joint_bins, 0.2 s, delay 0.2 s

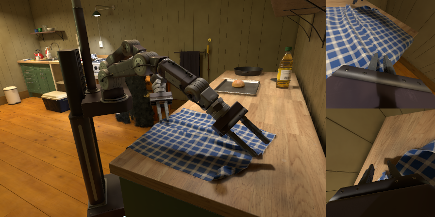R joints 58 65 50 25 13 17, 462 -793 962, 50 -63 -59, -82 -11 -57, 46. L joints -58 55 80 93 32 -120, 269 -409 929, -12 -80 -59, -99 15 0, 20. Torso joints 639. Camera 52 -1214 1297, 24 90 -35, 96 -28 -5

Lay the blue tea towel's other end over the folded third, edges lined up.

142 123 137 183 140 37 154 128 128 128 128 128 128 47 128
